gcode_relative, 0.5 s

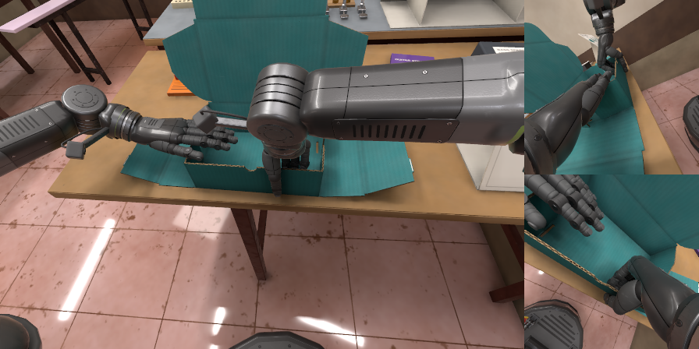R 438 131 797, -31 -7 -95, 92 22 -32, 2, tips 14 30 122, 20 47 125, 3 47 124, -13 46 122, -27 49 110. L 433 311 791, -2 -44 -90, -35 84 -41, 29, tips 56 -104 74, 27 -144 97, 4 -154 102, -18 -145 98, -40 -122 86. Base. Head 21 41. Camera 186 33 1202, 53 27 -80, 35 -93 -8

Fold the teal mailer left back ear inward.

T1 G91 G1 X0.0 Y0.0 Z0.0 A0.0 B0.0 C0.0 S35.0
T1 M100 (thumb) 0.6 -17.1 1.8
T1 M100 (index) 0.1 23.7 0.5
T1 M100 (middle) -0.3 22.1 0.9
T1 M100 (ring) -1.2 23.4 0.3
T1 M100 (little) -0.9 20.0 -0.1
T2 G91 G1 X0.0 Y-0.3 Z0.3 A0.0 B0.0 C0.0 S33.0
T2 M100 (thumb) 0.3 0.1 0.1
T2 M100 (little) -0.1 1.0 0.4
